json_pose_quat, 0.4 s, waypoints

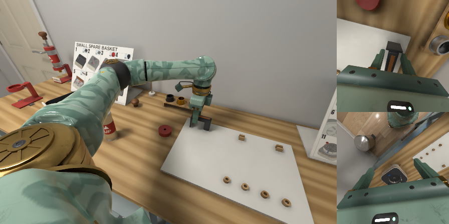R 347 -222 349, 0 0 -100, 0 100 0, 110. L 533 364 63, 0 0 -100, 89 46 0, 44. Base. Head 52 37. Camera 143 68 450, 49 62 -61, 78 -62 0
{"right": {"position": [0.347, -0.222, 0.349], "rotation": [0.001, 0.000, -1.000, 0.000], "gripper": 0.110}, "left": {"position": [0.533, 0.364, 0.063], "rotation": [0.001, 0.520, 0.854, 0.000], "gripper": 0.044}, "base": [0.000, 0.000, 0.000], "head": [0.900, 0.651]}

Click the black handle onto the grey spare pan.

{"left": {"position": [0.534, 0.364, 0.063], "rotation": [0.001, 0.519, 0.854, 0.000], "gripper": 0.000}}
